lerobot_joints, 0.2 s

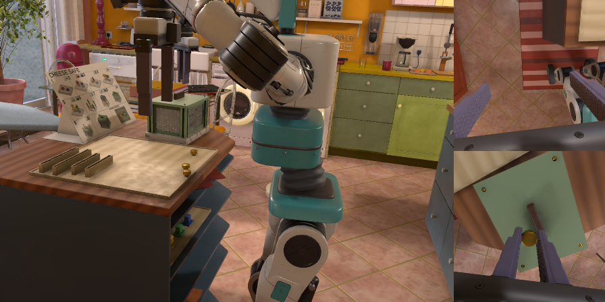R joints 122 63 -110 90 -79 100 -24, 464 -412 1091, 1 -5 -100, 75 -66 4, 24. L joints 151 76 -114 116 -61 115 -137, 310 370 1170, 0 0 -100, 0 -100 0, 128. Torso joints 393. Base. Camera 38 1182 1356, 14 -94 -32, -98 -16 5
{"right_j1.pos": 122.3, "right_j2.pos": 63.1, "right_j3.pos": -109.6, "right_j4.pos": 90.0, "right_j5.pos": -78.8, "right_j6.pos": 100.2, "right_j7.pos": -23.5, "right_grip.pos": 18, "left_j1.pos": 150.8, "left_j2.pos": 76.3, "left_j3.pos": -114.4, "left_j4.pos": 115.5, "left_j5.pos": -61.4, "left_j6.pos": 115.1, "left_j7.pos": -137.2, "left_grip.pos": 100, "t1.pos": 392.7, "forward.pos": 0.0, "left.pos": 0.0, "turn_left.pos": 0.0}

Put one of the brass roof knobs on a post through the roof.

{"right_j1.pos": 122.5, "right_j2.pos": 64.8, "right_j3.pos": -108.7, "right_j4.pos": 90.6, "right_j5.pos": -79.3, "right_j6.pos": 101.7, "right_j7.pos": -33.4, "right_grip.pos": 11, "left_j1.pos": 150.9, "left_j2.pos": 76.3, "left_j3.pos": -114.4, "left_j4.pos": 115.6, "left_j5.pos": -61.4, "left_j6.pos": 115.2, "left_j7.pos": -137.2, "left_grip.pos": 100, "t1.pos": 392.6, "forward.pos": 0.0, "left.pos": 0.0, "turn_left.pos": 0.0}
